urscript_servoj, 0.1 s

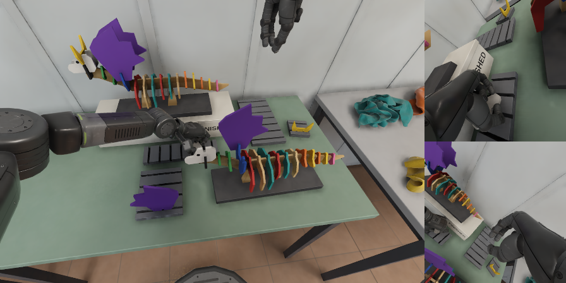R joints 125 50 -94 101 88 -77 43, 501 -203 1222, 6 1 -100, 98 18 6, 13, tips 15 33 124, 23 61 126, 6 61 126, -10 41 66, -22 39 60. L joints 86 15 -115 70 96 -23 -2, 557 -26 824, 2 -4 -100, -55 83 -5, 12, tips 18 -27 107, 17 -65 109, 6 -44 65, -10 -42 59, -21 -41 53. Torso joints 312. Base. Head -8 47. Camera 84 -12 1401, 65 -9 -75, -14 -99 0
servoj([2.1898, 0.8696, -1.6467, 1.7702, 1.5422, -1.3432, 0.7588]) # right
rq_move(222) # right
set_thumb([0.015, 0.033, 0.124]) # right
set_index([0.023, 0.061, 0.126]) # right
set_middle([0.006, 0.061, 0.126]) # right
set_ring([-0.010, 0.041, 0.066]) # right
set_little([-0.022, 0.039, 0.060]) # right
servoj([1.4972, 0.2606, -2.0130, 1.2255, 1.6725, -0.4018, -0.0406]) # left
rq_move(222) # left
set_thumb([0.018, -0.027, 0.107]) # left
set_index([0.017, -0.065, 0.109]) # left
set_middle([0.006, -0.044, 0.065]) # left
set_ring([-0.010, -0.042, 0.059]) # left
set_little([-0.021, -0.041, 0.053]) # left
set_torso([0.312])
set_base([0.000, 0.000, 0.0000])
set_head([-0.1380, 0.8264])

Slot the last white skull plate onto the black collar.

rq_move(223) # right
set_thumb([0.014, 0.033, 0.125]) # right
set_little([-0.021, 0.039, 0.060]) # right
servoj([1.4985, 0.2615, -2.0111, 1.2264, 1.6745, -0.4043, -0.0416]) # left
rq_move(230) # left
set_thumb([0.017, -0.028, 0.106]) # left
set_index([0.018, -0.061, 0.107]) # left
set_middle([0.006, -0.043, 0.067]) # left
set_little([-0.021, -0.041, 0.054]) # left
set_head([-0.1393, 0.8266])
